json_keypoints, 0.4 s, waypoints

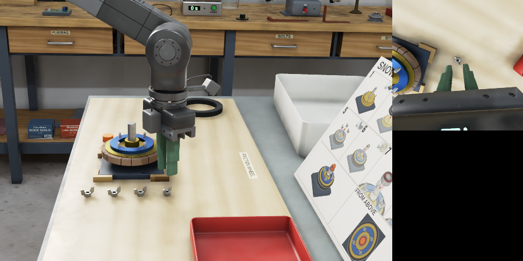R 601 -129 75, 0 0 -100, 50 -87 0, 20. Base. Camera 581 -1016 500, 7 93 -37, 100 -7 4
{"arm": {"points": [601.5, -129.0, 194.5, 591.5, -111.9, 74.5, 611.4, -146.7, 74.5]}, "base": [0.0, 0.0, 0.000]}

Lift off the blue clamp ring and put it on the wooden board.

{"arm": {"points": [575.1, -81.9, 257.9, 562.0, -44.3, 137.8, 588.3, -120.0, 138.0]}, "base": [-0.1, 0.2, 0.000]}
